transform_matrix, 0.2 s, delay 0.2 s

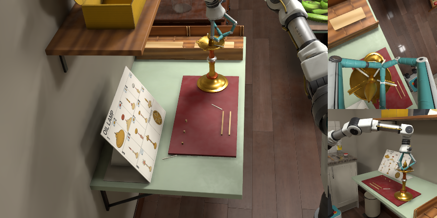R 348 -821 1059, -21 -12 -97, -50 86 0, 1, tips 0 -8 167, 6 3 167, -4 3 168. Base. Camera 384 891 2134, 12 -75 -65, -99 -8 -10
matrix: -0.838 -0.505 -0.209 0.348 -0.490 0.863 -0.122 -0.821 0.242 0.000 -0.970 1.059; gripper: 0.001; thumb: 0.000 -0.008 0.167; index: 0.006 0.003 0.167; middle: -0.004 0.003 0.168
base: 0.000 0.000 0.000

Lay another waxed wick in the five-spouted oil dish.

matrix: -0.838 -0.504 -0.209 0.347 -0.490 0.863 -0.122 -0.820 0.242 0.000 -0.970 1.059; gripper: 0.000; thumb: 0.000 -0.006 0.166; index: 0.003 0.001 0.165; middle: -0.001 0.001 0.166
